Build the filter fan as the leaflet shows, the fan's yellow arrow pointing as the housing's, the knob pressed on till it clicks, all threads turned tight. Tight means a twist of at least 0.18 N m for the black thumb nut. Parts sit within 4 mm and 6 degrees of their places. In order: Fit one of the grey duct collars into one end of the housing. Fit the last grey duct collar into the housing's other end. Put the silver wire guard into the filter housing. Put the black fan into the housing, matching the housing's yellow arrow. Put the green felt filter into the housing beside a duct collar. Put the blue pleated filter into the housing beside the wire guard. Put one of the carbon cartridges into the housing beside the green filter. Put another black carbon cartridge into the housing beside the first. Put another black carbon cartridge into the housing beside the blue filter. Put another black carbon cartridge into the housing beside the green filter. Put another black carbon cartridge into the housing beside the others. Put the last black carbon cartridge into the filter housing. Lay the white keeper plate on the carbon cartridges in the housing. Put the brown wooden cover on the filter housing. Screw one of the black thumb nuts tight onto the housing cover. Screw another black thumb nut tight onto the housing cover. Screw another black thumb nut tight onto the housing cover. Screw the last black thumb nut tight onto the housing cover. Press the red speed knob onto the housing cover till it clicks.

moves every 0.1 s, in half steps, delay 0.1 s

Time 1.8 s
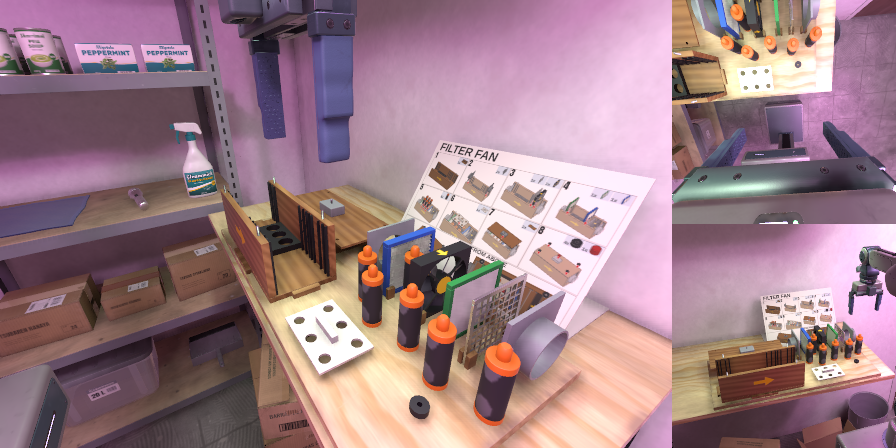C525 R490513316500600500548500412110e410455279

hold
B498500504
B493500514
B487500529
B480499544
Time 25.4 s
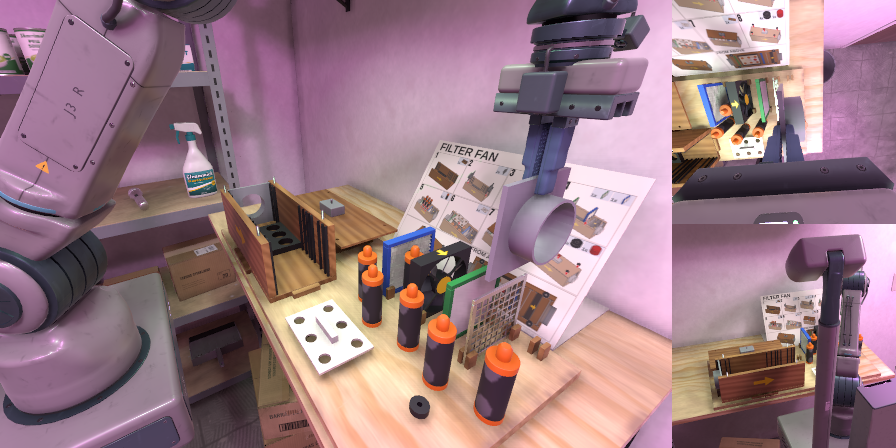C525 R553530335502600501548500412006e466475331

R406498558
R406500558503500496500
R406500556
R404498558503500496500
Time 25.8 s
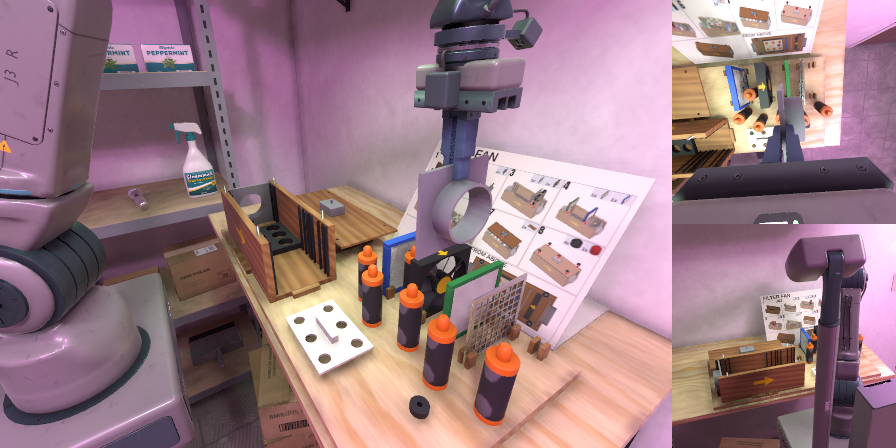C525 R533530347505600502548500412006e446462333

R406498558
R406500556502500498500
R406500556503500496500
R406498556503500496500
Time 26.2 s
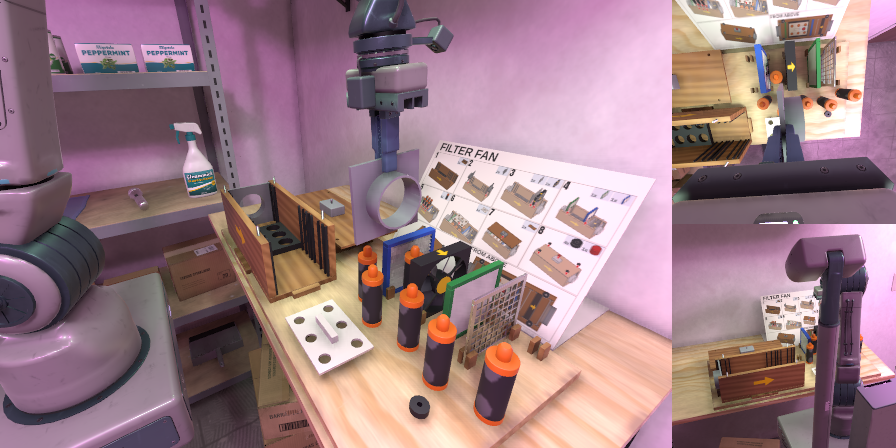C525 R513530359507600504548500412006e428456334

R406498558
R408498558502500498500
R408500556503500496500
R408500555503500496500
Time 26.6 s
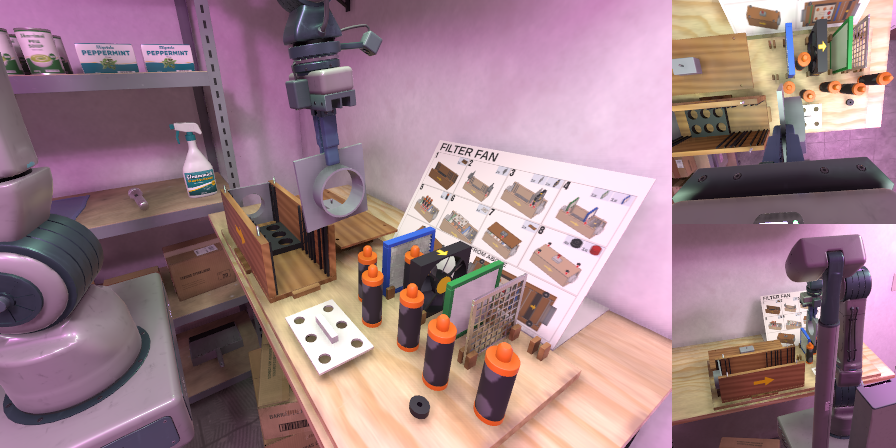C525 R493530372510599505548500412006e412454332

R417504550503500496500
R432510542
R456520527
R478528513
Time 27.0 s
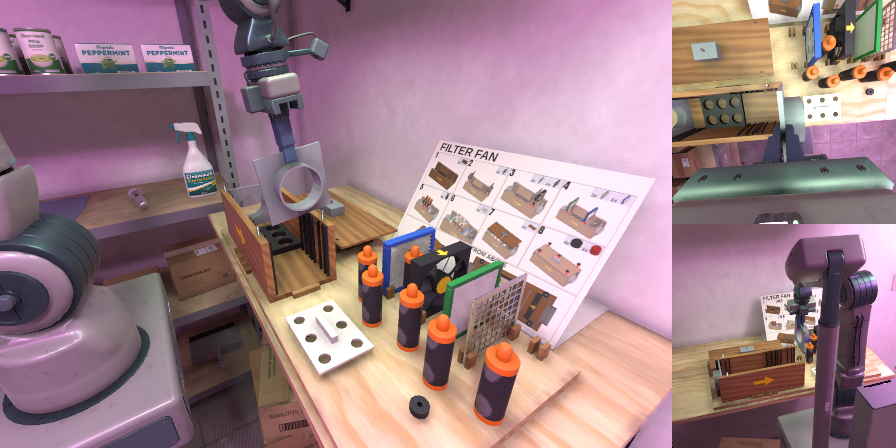C525 R477532381512599506548499412006e400454329

R493522505
hold
hold
hold
hold
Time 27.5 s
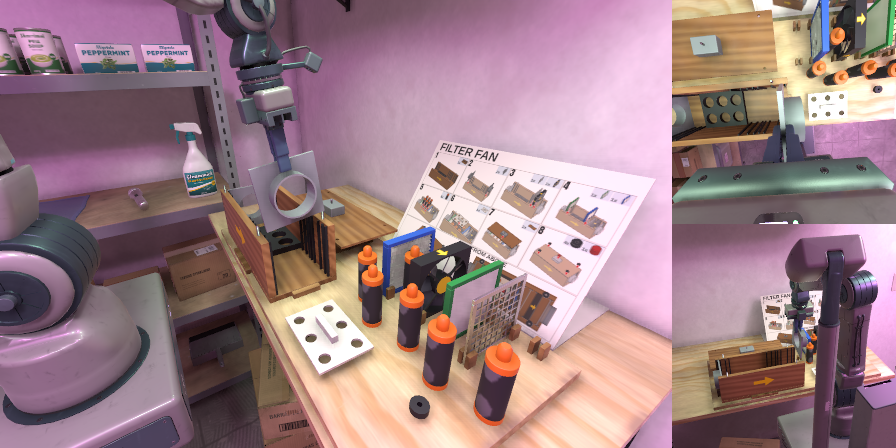C525 R475535383512599506548500412006e400454329

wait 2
R502506498500500498500
R502514498502498498500
R502520498
R500524498
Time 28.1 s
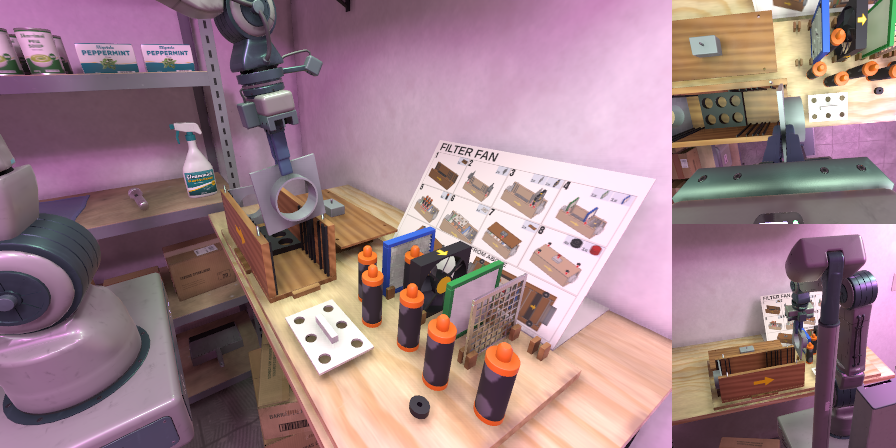C525 R475537382513599507549500413006e400454329

R498520500498500502500
R496514499497500504500
R504512503495500509500
R511516506492500517500
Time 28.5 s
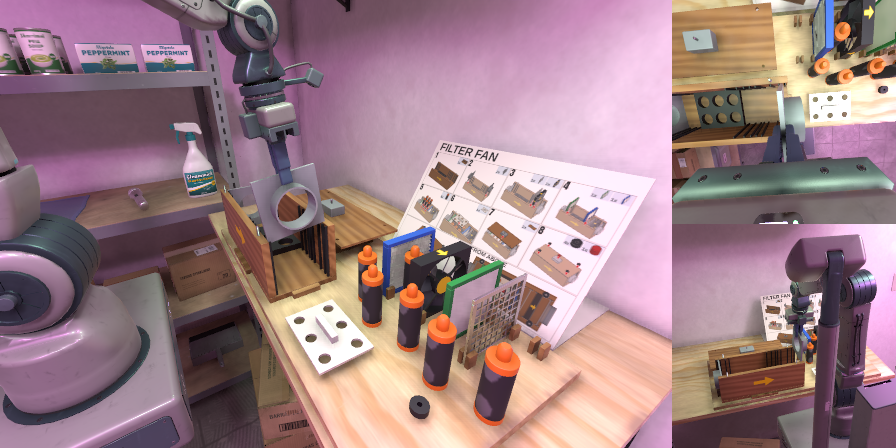C525 R475541382511599506549500413006e401453329

R515524506490500517500
R511532506492500511500
R506538503
R502548502
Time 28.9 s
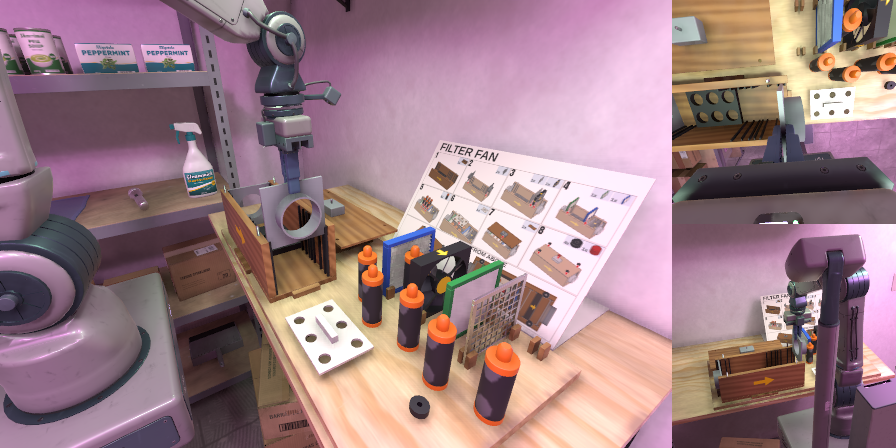C525 R478547384501600500549500413006e412454334

R502562500500500500500
R500572500
R500570500
R500562500
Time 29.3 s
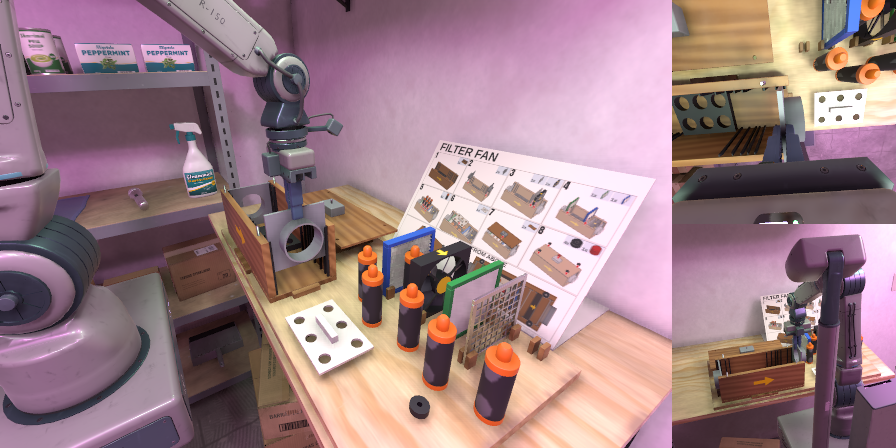C525 R478561384501600500548500413006e419455337

R500548500
R500536500
R500522500
R500510500
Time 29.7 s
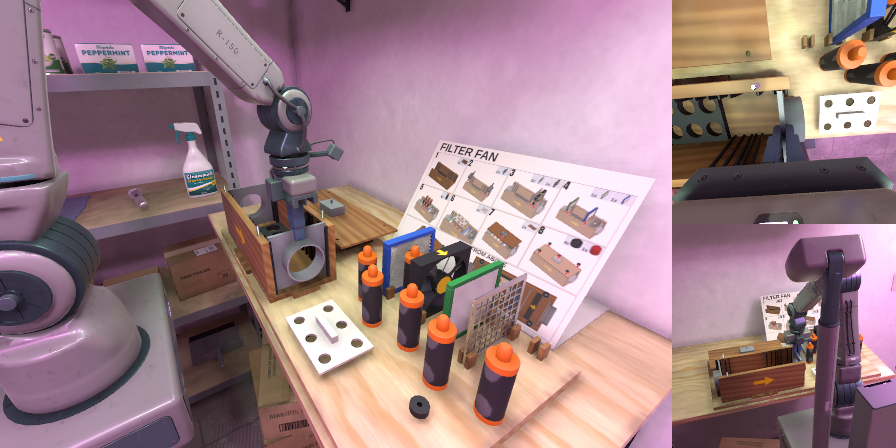C525 R478570384501600500549500413006e425456340

R500504500
hold
hold
R500500500500500500515
hold
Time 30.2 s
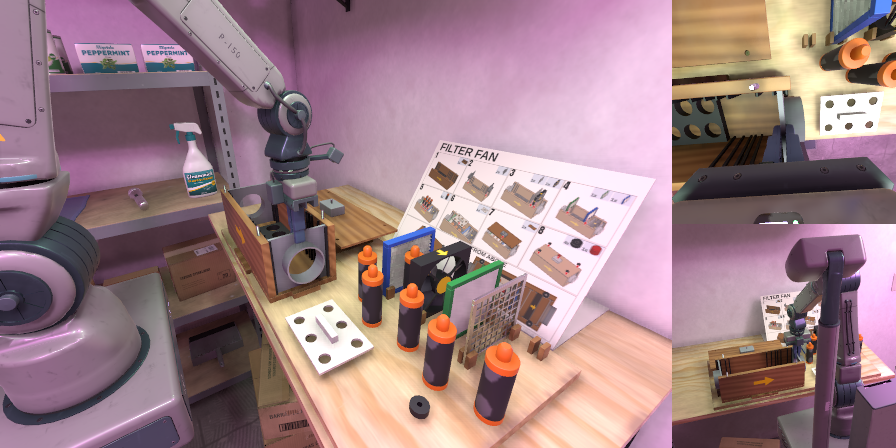C525 R478571384501600500549500413006e426456340

hold
hold
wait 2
R500480500500500500508
R500458498
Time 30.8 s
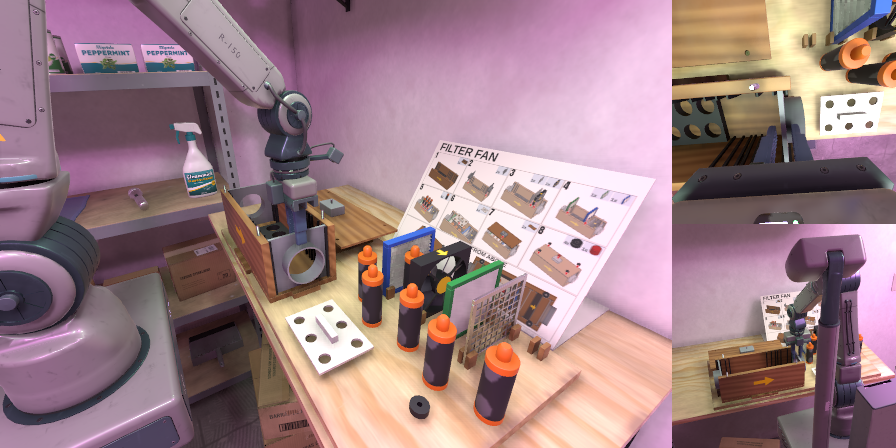C525 R478571384501600500549500413021e426456340

R507438495
R520432488
R541448477
R563470464
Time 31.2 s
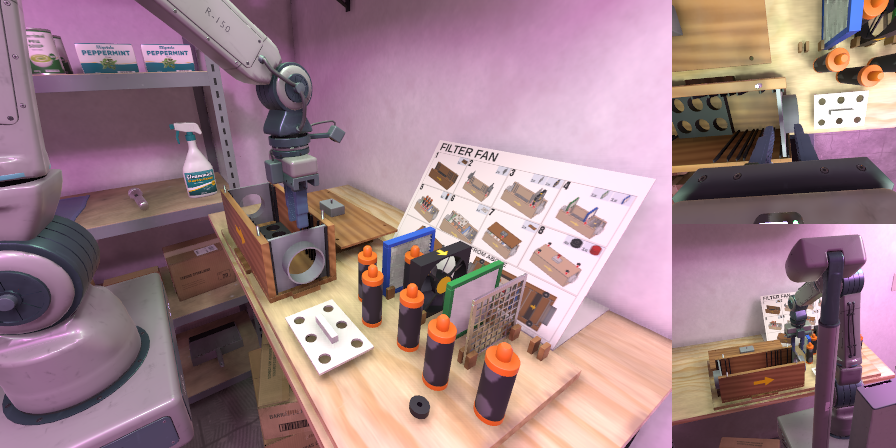C525 R480560383501600500549500413029e420455337

R583488454
R594498448
R598500446
R598500446
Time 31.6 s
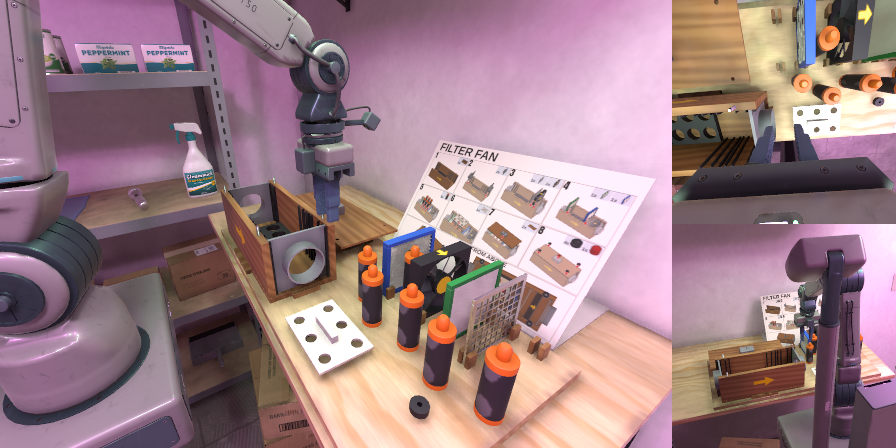C525 R496556374500600500549500413029e427456337

R598500446e566520492
R596502446
R598500444
R598500446
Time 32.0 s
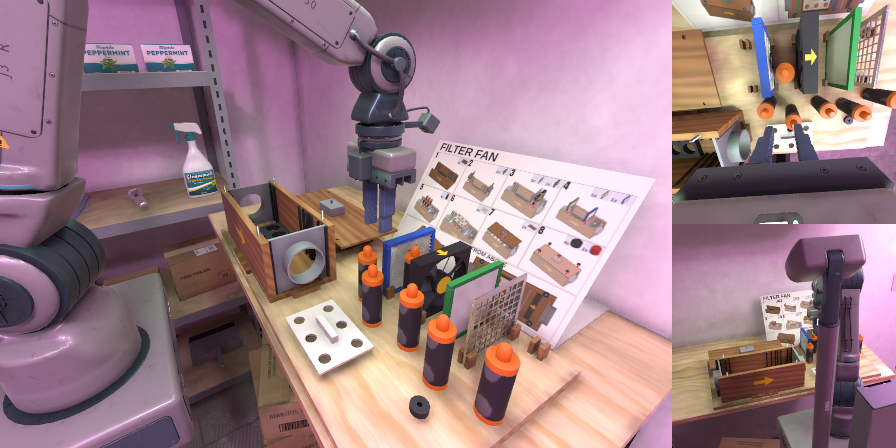C525 R516556362500600500549500413029e441460336

R598500446
R596500446
R596500444500502500500
R594502448
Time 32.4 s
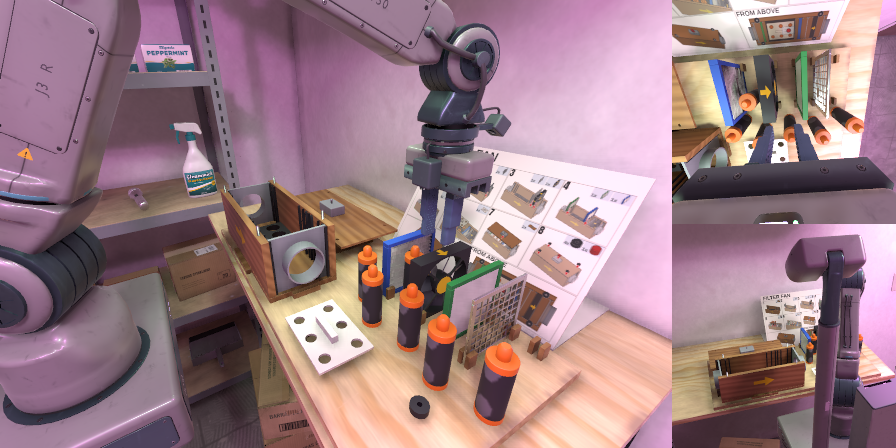C525 R537556351500600500549500413029e456468334

R580516456
R561528466
R537538479
R517540490
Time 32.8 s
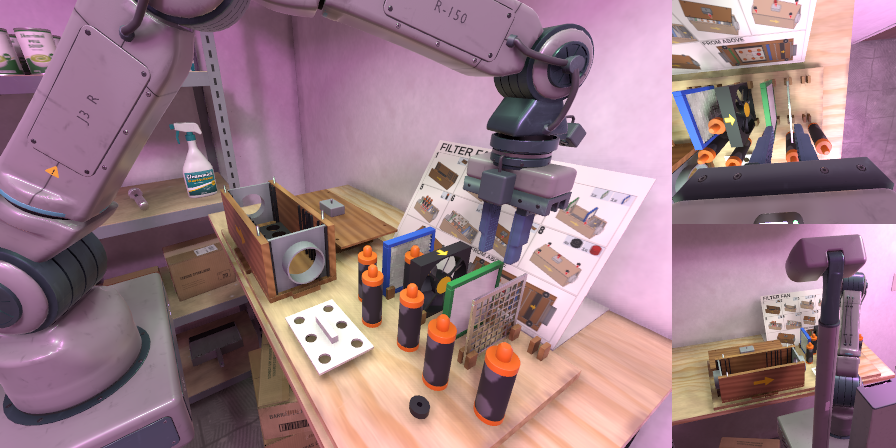C525 R554559341500600500548500412029e469478332

R504528497
hold
R500500500
hold
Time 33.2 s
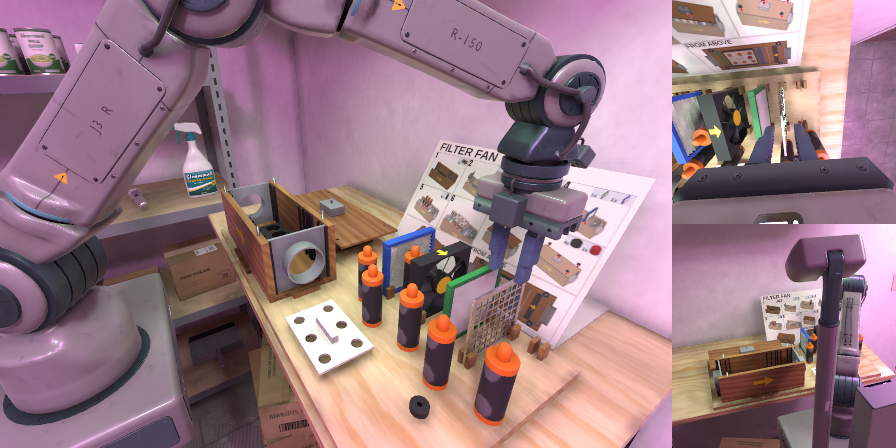C525 R556564340500600500548500412029e472480331

hold
hold
hold
R498520500
R498542500500500502500
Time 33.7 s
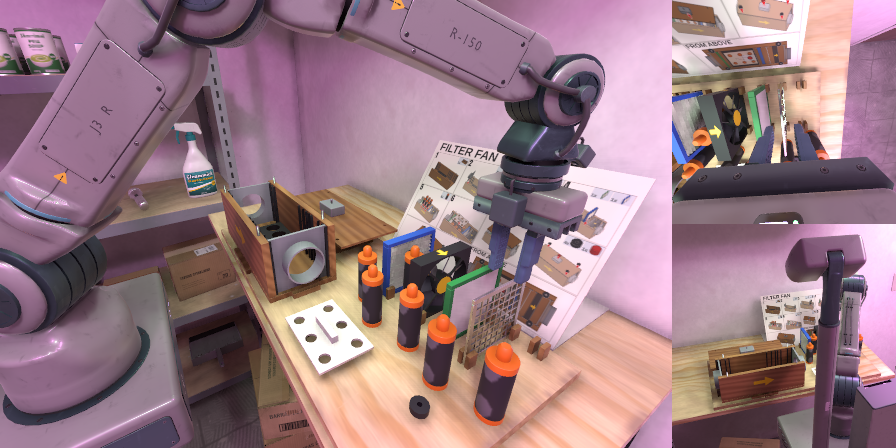C525 R556564340500600500548500412029e472480331

R498556498
R498558498
R498556500
R498552500
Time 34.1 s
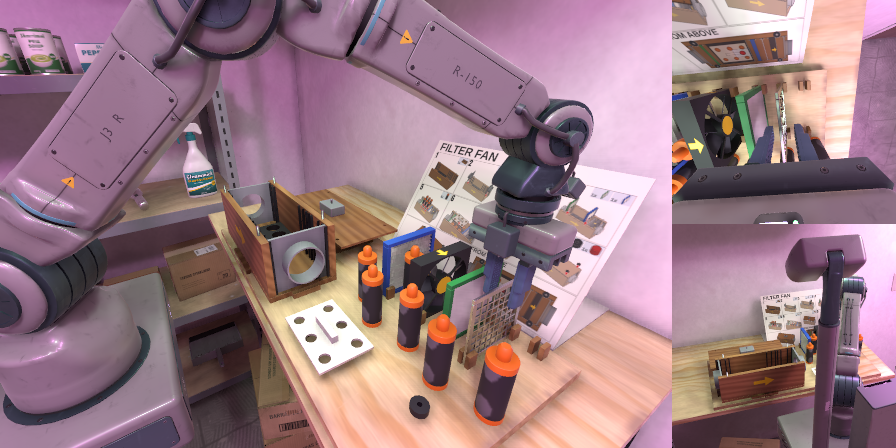C525 R556576339499600500548500412029e475483331

R500548500
R500540500
R500524500
hold
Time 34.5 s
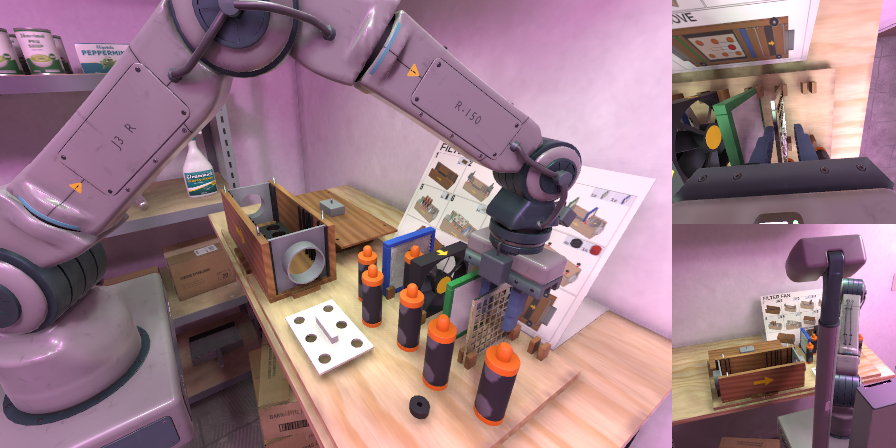C525 R556586339499600500548500412029e478487331

hold
hold
R500500500500498500472
hold
R500500500500500500500
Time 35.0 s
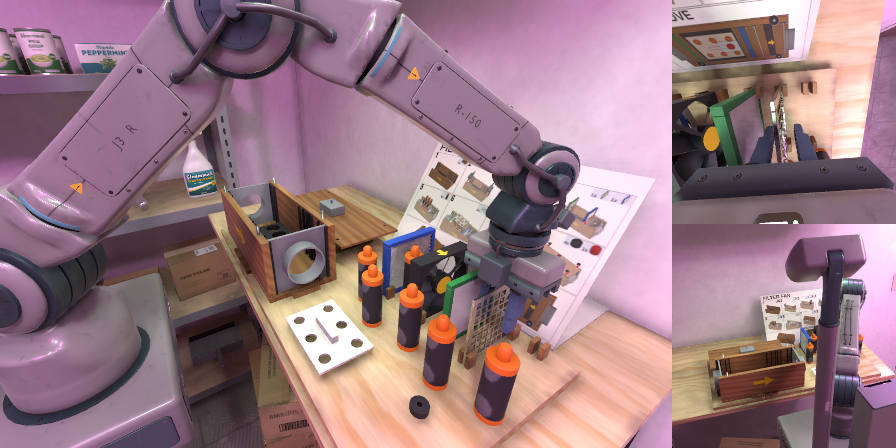C525 R556586339499600500548500413015e478487331

hold
hold
hold
R500480500
R500456500
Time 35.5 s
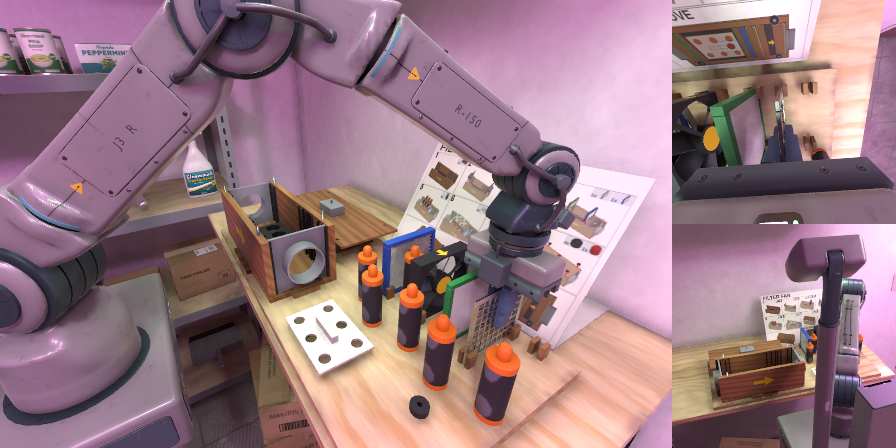C525 R556586339499600500548500413003e479487331

R500426500
R500406500
R500394500
R498390502
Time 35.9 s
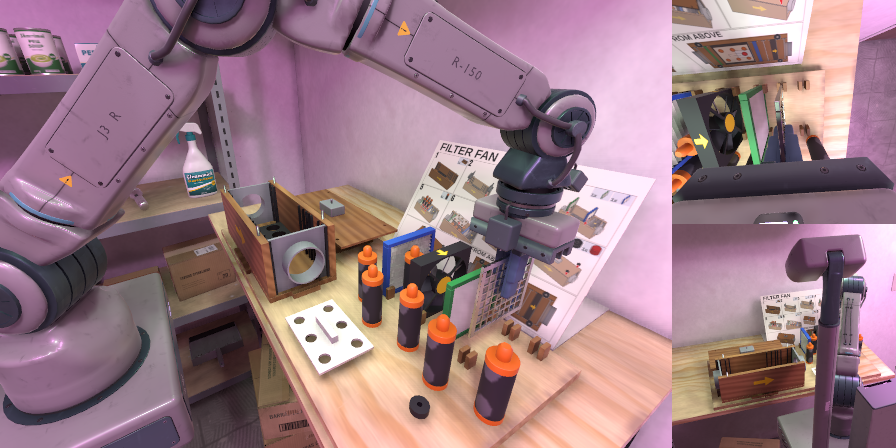C525 R556569339499600500548500413003e474482331

R497390504
R493394505
R478400513
R460408527
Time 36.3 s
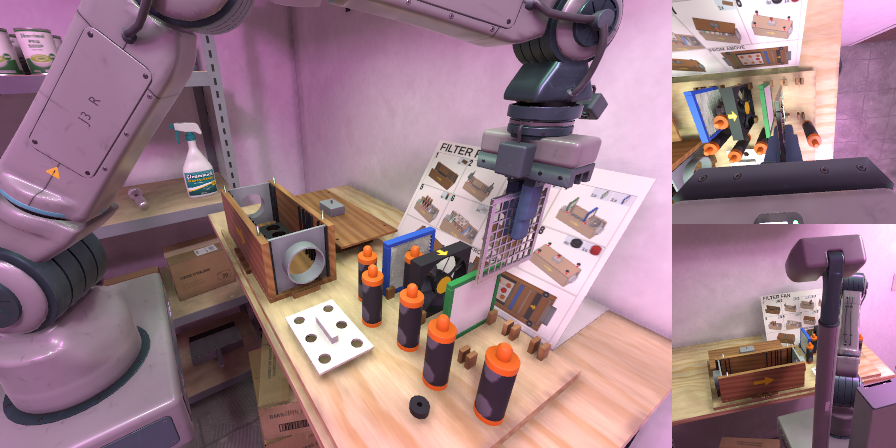C525 R555546340499600500548500412003e469477332

R440428543500500498500
R425450551501500496500
R416474556503500496500
R412488559503500496500
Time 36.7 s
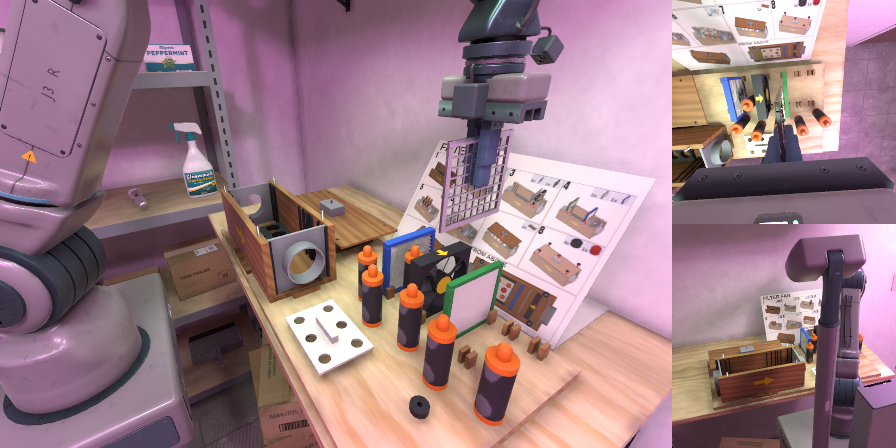C525 R541533349502600500548499413003e456468334

R411498563502500498500
R411498563502500498500
R411498561503500496500
R412498559503500496500
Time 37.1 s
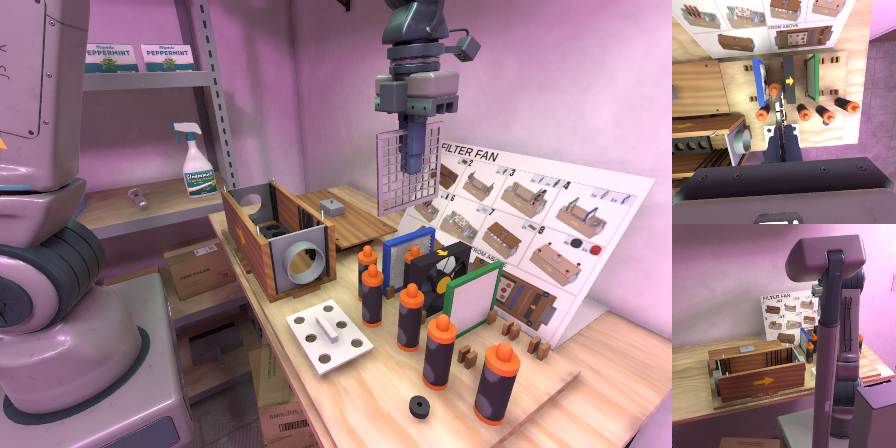C525 R523532363504600502548500412003e439460336

R409500561503500496500
R411500561
R411498561502500498500
R411498561503500496500
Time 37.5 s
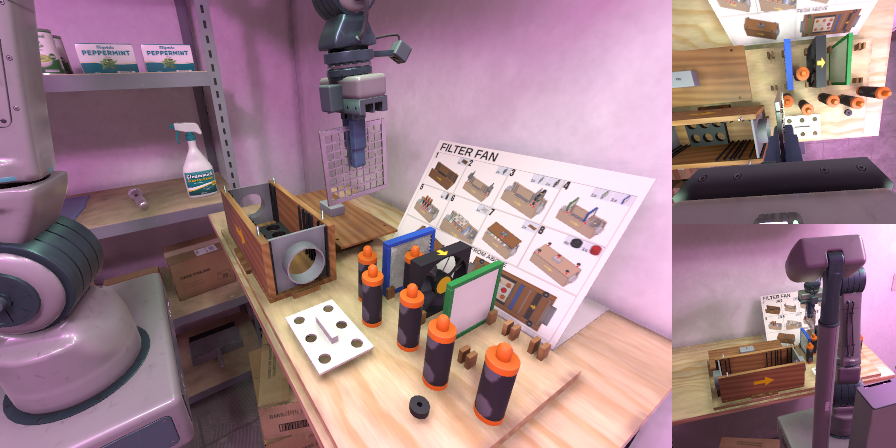C525 R504532375507600503548500412003e424455335

R409498561503500496500
R409498561502500498500
R411500561502500498500
R414500559503500496500
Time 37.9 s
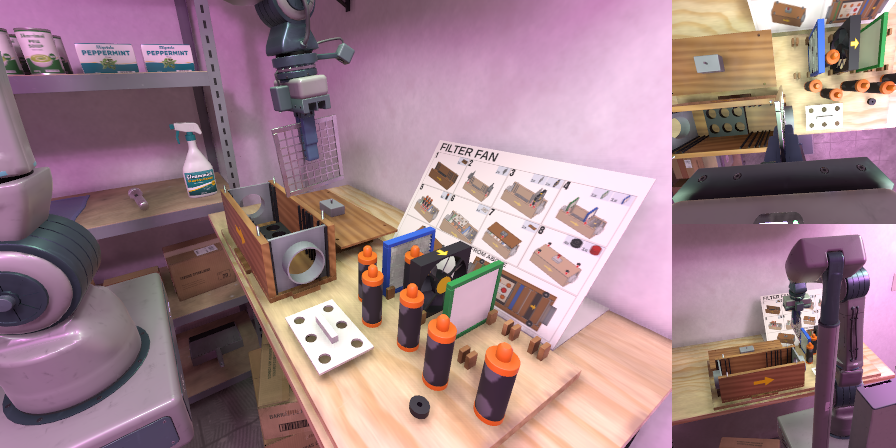C525 R485532388510599505548500412003e412454334

R420500554503500496500
R431502545502500498500
R456512530
R476520517
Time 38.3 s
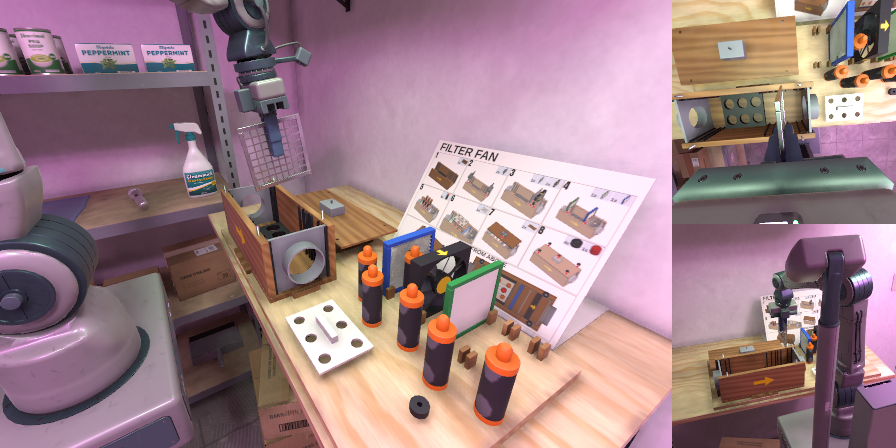C525 R469533399512599506548500412003e405453332

R491516507
hold
hold
hold
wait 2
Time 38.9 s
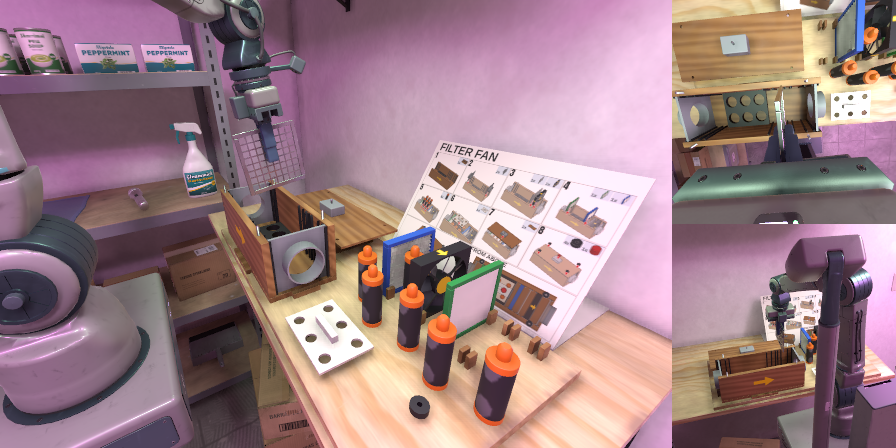C525 R467535401512599506548500412003e405454332

hold
R500526500
R500552500
R502564500
R502560500502500498500
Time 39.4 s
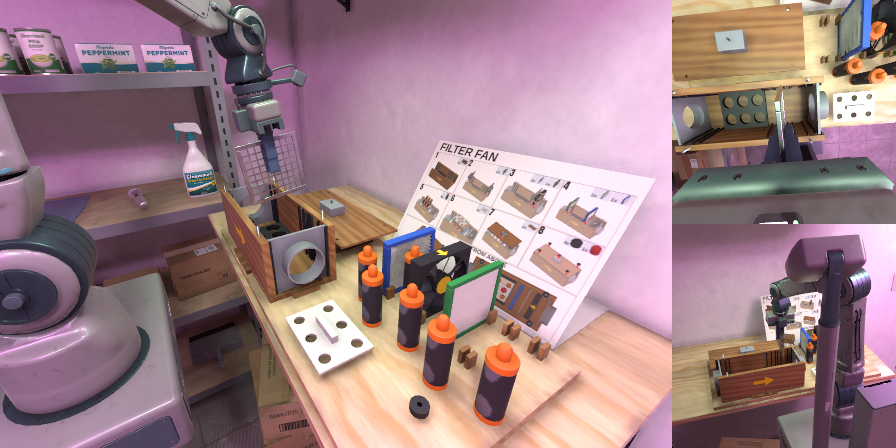C525 R467542401512599506548500412003e407454333

R500548500
R498534500
R496520497500500502500
R494512497497500504500
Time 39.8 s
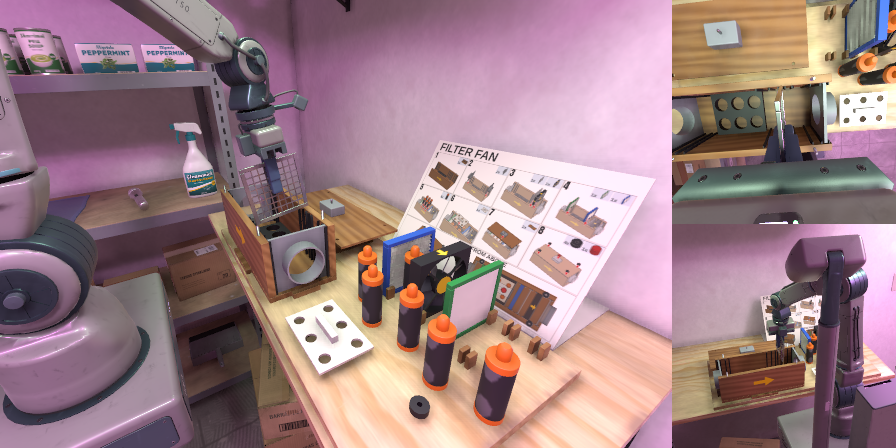C525 R467552401512599507548500412003e410454335

R500512498492500511500
R506518503490500517500
R508526503492500517500
R506530503494500511500
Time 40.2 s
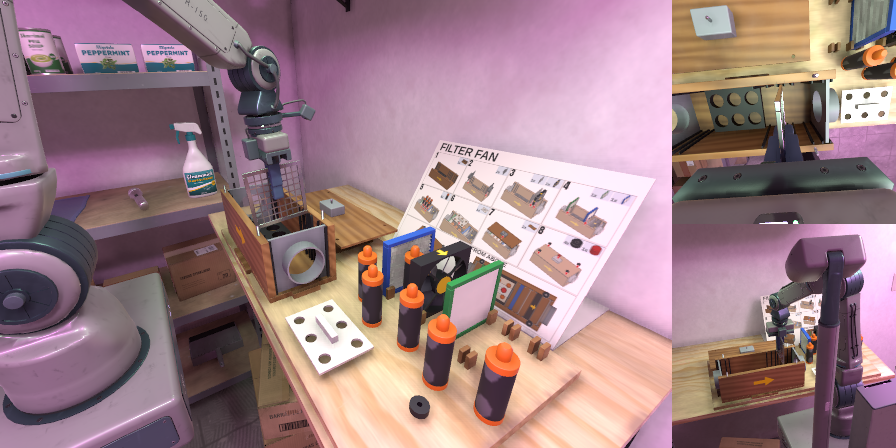C525 R468555401503600502548500412003e416454338

R504538503
R504550503
R502562502
R502570500e546514518
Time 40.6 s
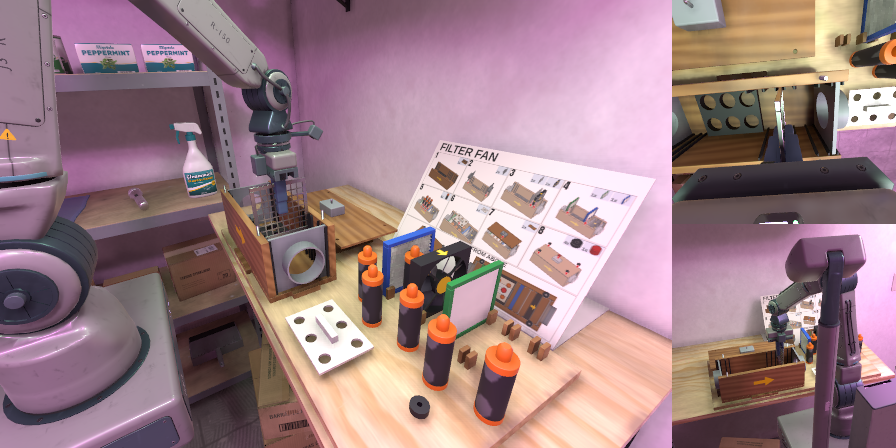C525 R468565401500600500548500412003e424456343

R502570500
R502564500
R498548500
R498534500
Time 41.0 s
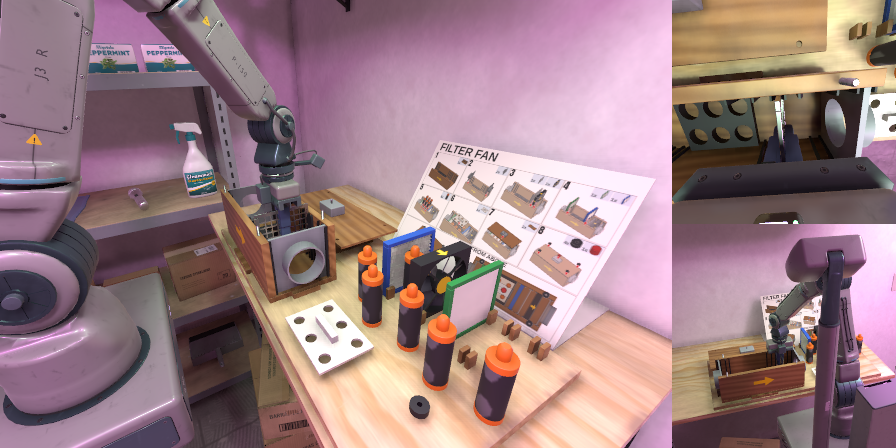C525 R469579401500600500548500412003e433459347

R500520498
R500512500
hold
hold
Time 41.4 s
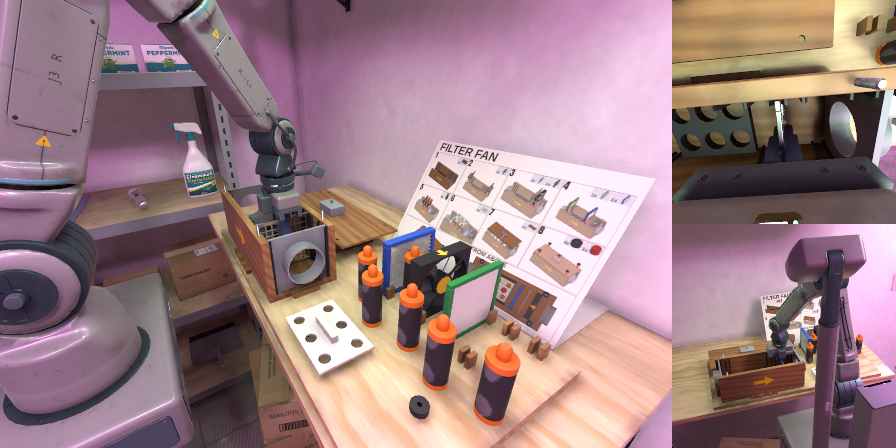C525 R469583401500600500548500412003e436461350

hold
R500502500500500500511
hold
hold
hold
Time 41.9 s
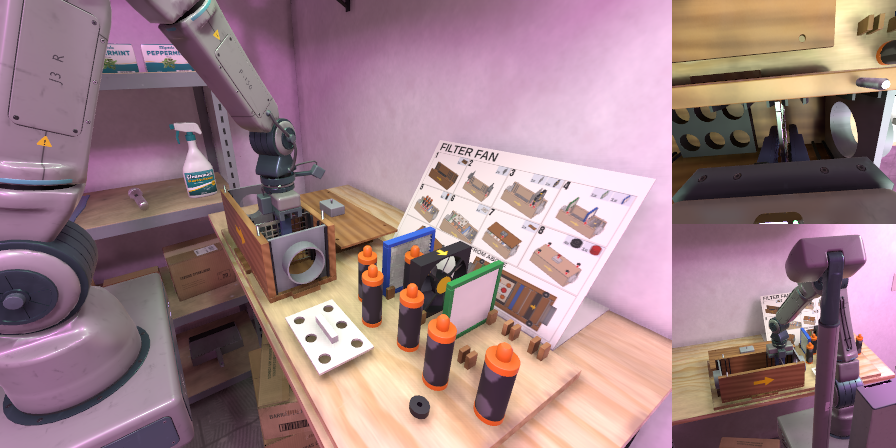C525 R469583402500600500548500412014e436461350

R500498498
hold
hold
hold
R500480500500500500531
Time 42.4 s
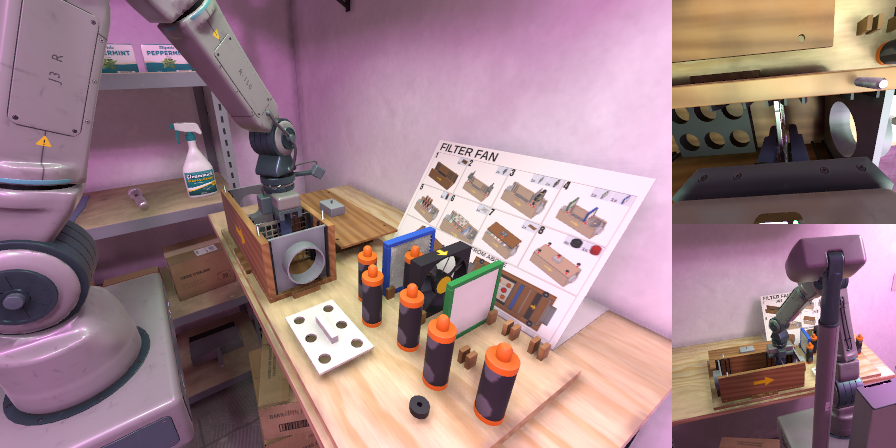C525 R469583401500600500548500412014e436461350

R500458500
R500430500
R502410500
R506406499
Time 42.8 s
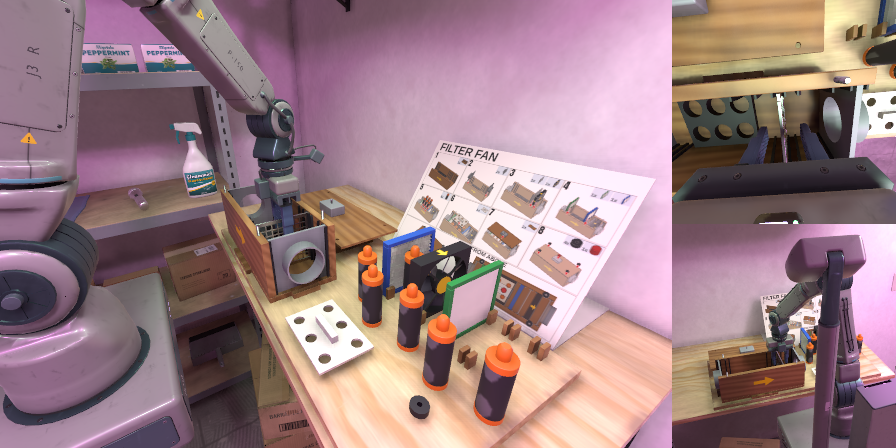C525 R469572401500600500548500412045e431459346

R513416492
R534442484
R558466475
R579486466
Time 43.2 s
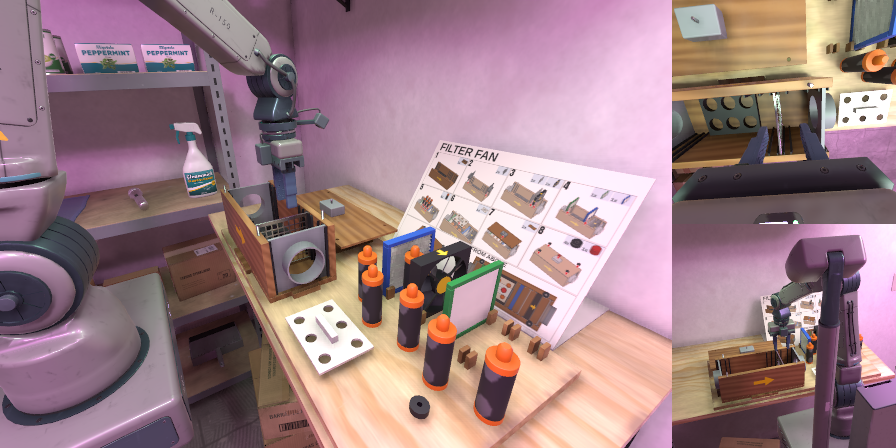C525 R473557399500600500548500412045e423456341

R592496460
R597500454
R599500454
R599500454
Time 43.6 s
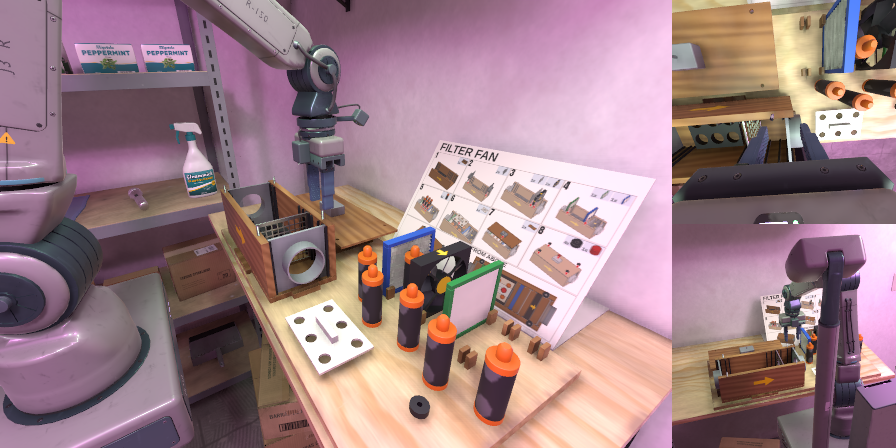C525 R493556390500600500548500412045e430457341

R597500456
R597500456
R597500456
R599502456
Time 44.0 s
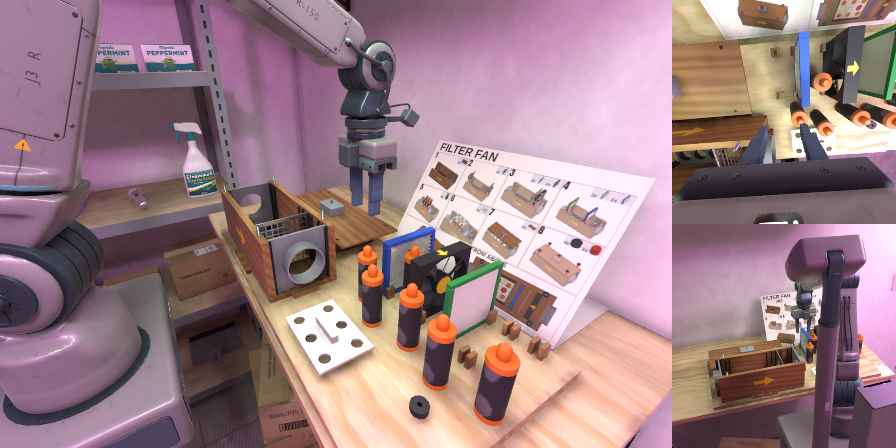C525 R513555381500600500548500412045e442461340

R599502456
R597500456
R592502458
R577514464
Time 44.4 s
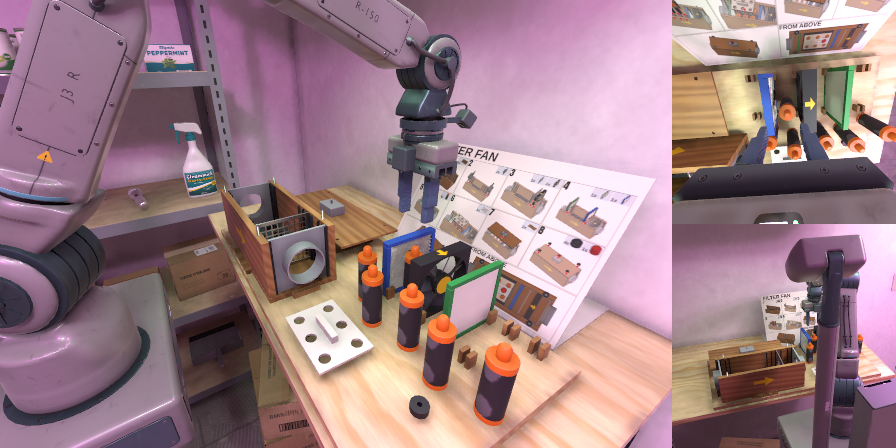C525 R534556372500600500548500412045e456468339

R560530472
R536538485
R517538494
R504526499
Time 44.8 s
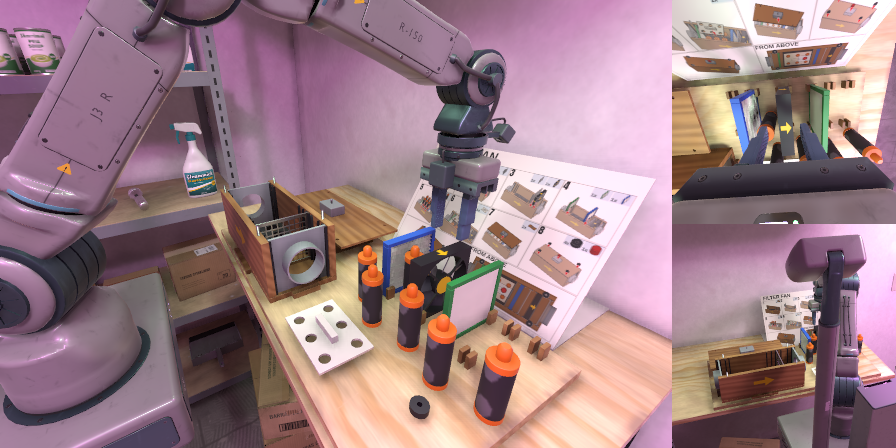C525 R545562366500600500548500412045e466475338

hold
hold
hold
hold
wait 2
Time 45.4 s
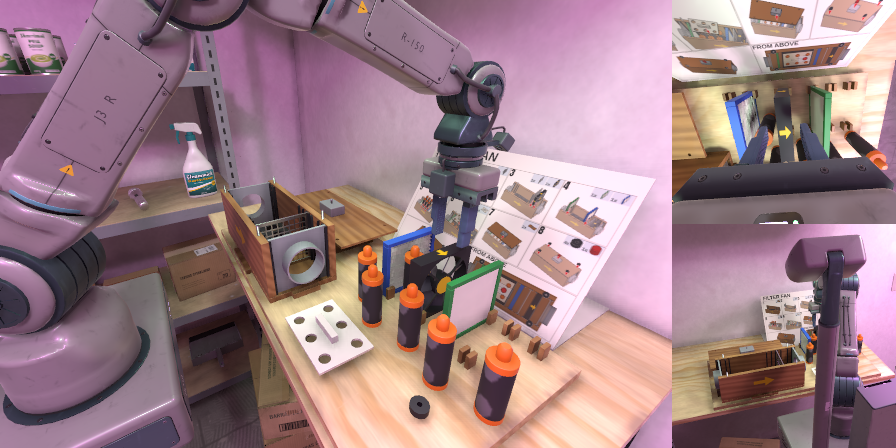C525 R545564366500600500548500412045e467476339

R498520500e507506493
R498542498
R498556498
R498558498
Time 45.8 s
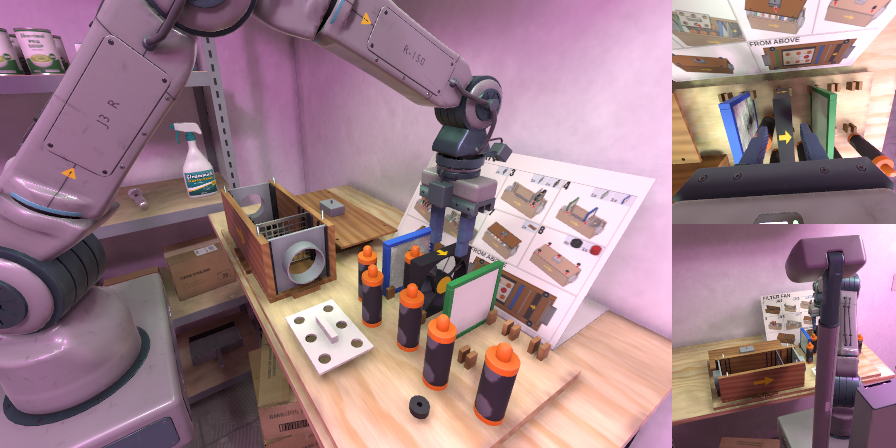C525 R545570366500600500548500412045e468477338

R498556500
R500552500
R500546500
R500540500
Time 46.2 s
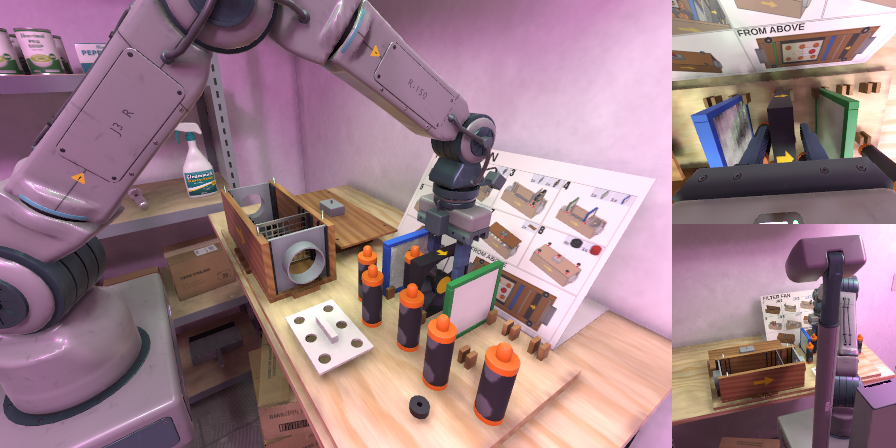C525 R545581366500600500548500412045e472481338

R500524500
R500508500
hold
hold
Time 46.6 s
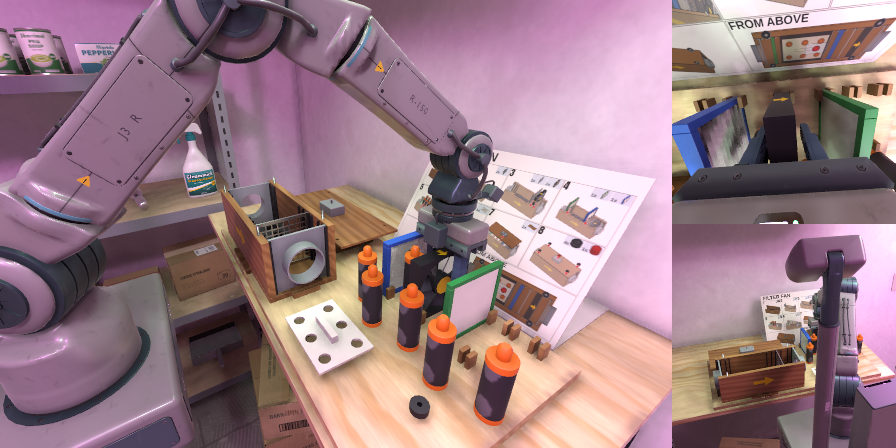C525 R545586366500600500548500412045e474483339

R500500500500500500460
R500500500500500500460
R500500500500500500466
hold
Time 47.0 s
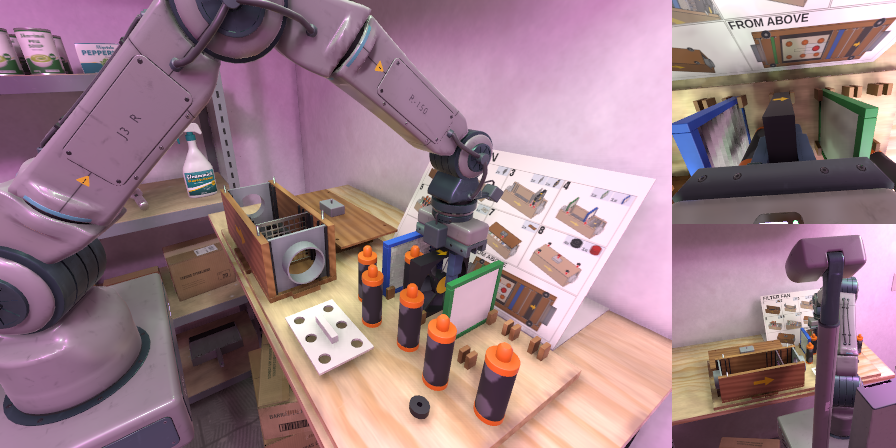C525 R545586366500600500548500412025e474483339

hold
hold
hold
hold
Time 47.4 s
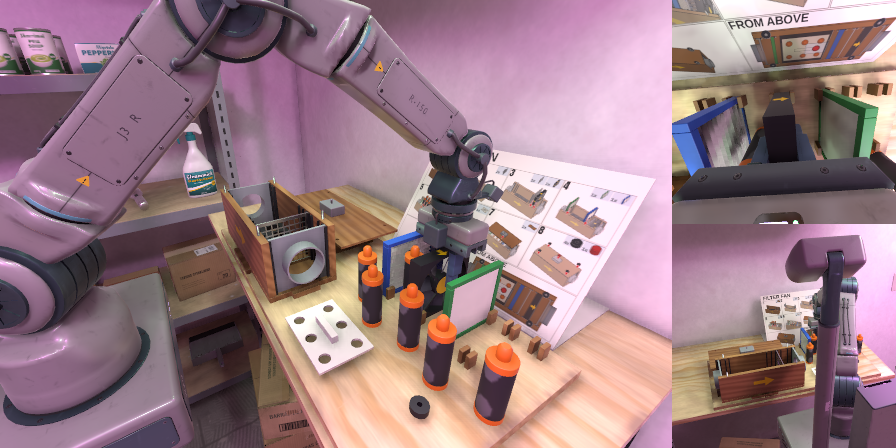C525 R545586366500600500548500412025e474483339

R500480500
R500454500
R500422500
R500402500
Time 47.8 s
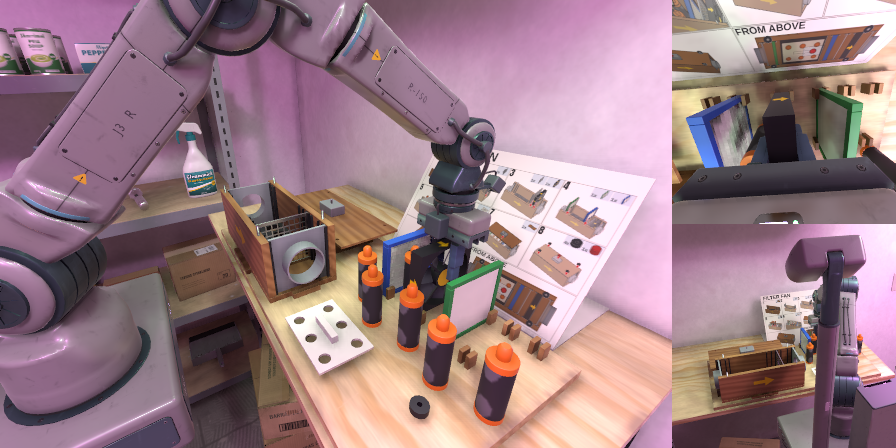C525 R545580366500600500548500412025e472481339

R500390500
R500390500
R496390501
R489392505
